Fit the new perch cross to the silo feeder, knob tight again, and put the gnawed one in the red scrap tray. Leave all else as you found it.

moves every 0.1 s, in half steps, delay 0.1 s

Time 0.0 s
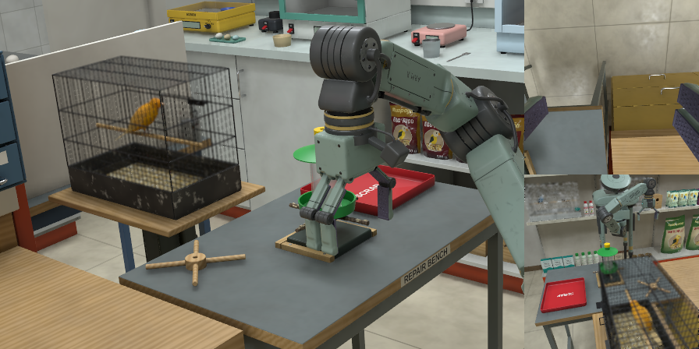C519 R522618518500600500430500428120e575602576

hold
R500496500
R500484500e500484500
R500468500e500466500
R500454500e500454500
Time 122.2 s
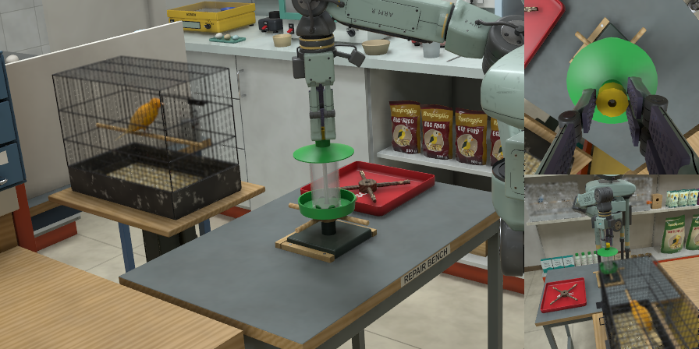C519 R518617642500600500502500400035e598582609

hold
R500496500500500500528
R502480499
R506464498500498500500e493498501
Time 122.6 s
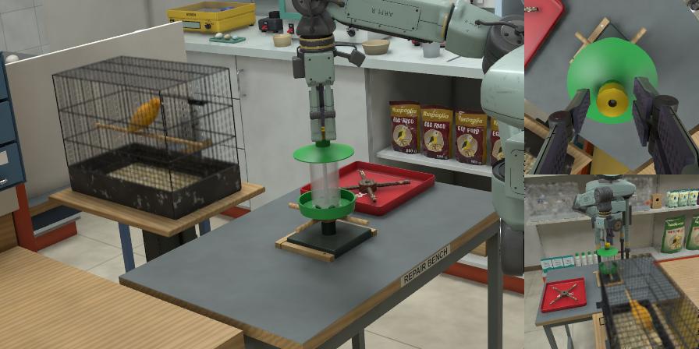C519 R518617643500600500502500400048e598581609

R525466492500488500500
R548478486500474500500
R580490478502458499500
R599496470499448498500e591540503
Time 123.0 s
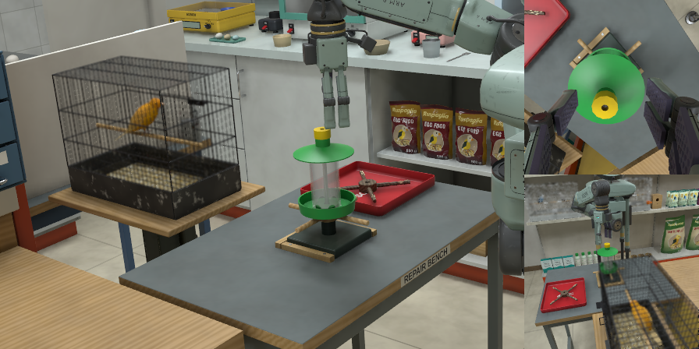C519 R525610640500600500515500401070e602581608

R608500468499444498500e593556506
R602502473499448498500e586548497
R577500477499460498500
R550500485499474498500
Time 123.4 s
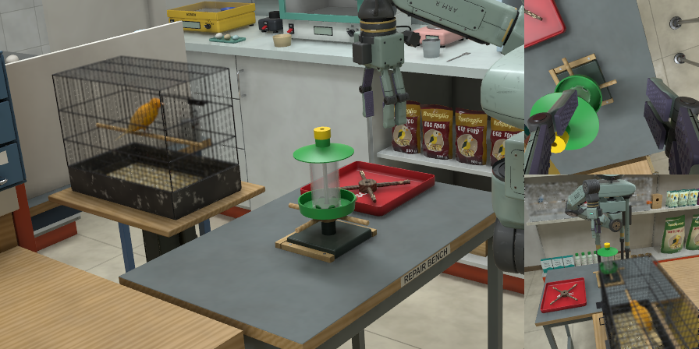C519 R547610634499600501551501414070e621589607

R523502494499486498500
hold
hold
R499500498
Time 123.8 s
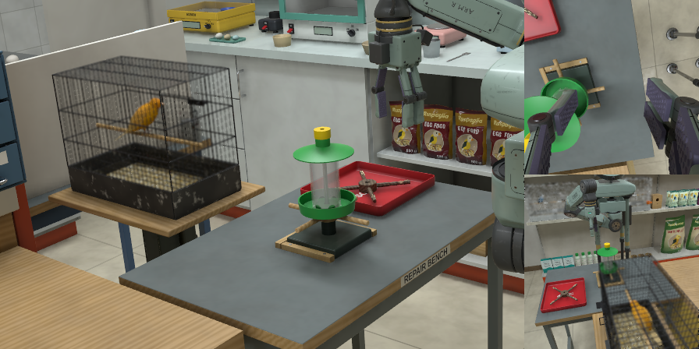C519 R552610632500600500559501419070e627592606

hold
hold
hold
hold
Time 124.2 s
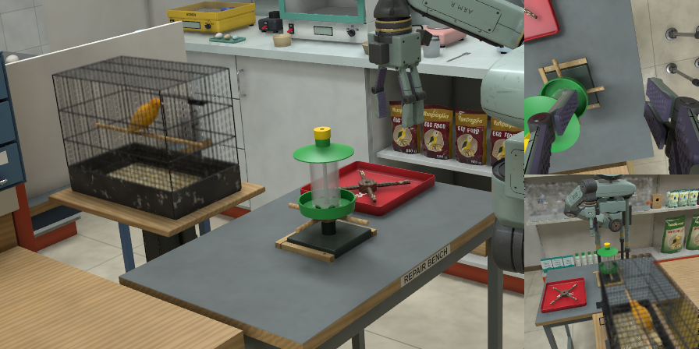C519 R552610632500600500559500419070e627592606

hold
hold
hold
hold
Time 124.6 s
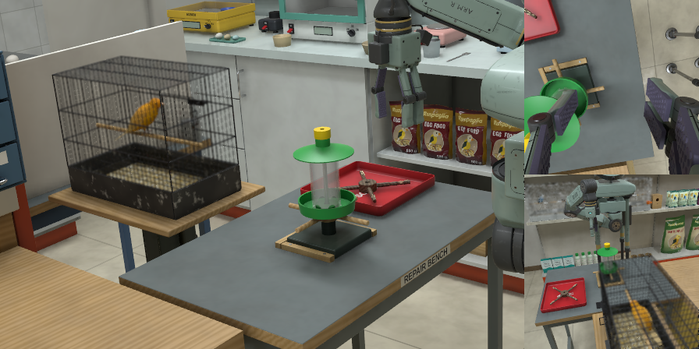C519 R552610632500600500559500419070e627592606

done
